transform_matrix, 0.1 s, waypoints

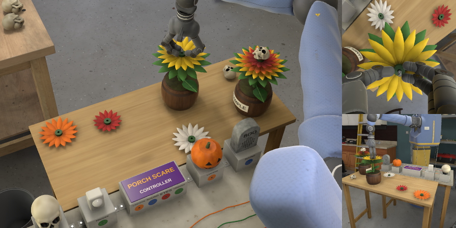R 739 -801 252, 3 -2 -100, 97 23 3, 17, tips 0 -22 158, 15 18 160, -15 17 160. Base. Camera 99 415 1499, 32 -57 -76, -86 -51 2
matrix: -0.227 0.973 0.034 0.739 0.974 0.227 -0.017 -0.801 -0.025 0.029 -0.999 0.252; gripper: 0.017; thumb: 0.000 -0.022 0.158; index: 0.015 0.018 0.160; middle: -0.015 0.017 0.160
base: 0.000 0.000 0.000

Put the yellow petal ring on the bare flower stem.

matrix: -0.227 0.973 0.036 0.740 0.974 0.227 -0.017 -0.802 -0.025 0.031 -0.999 0.237; gripper: 0.003; thumb: 0.000 -0.018 0.156; index: 0.015 0.015 0.159; middle: -0.015 0.013 0.157
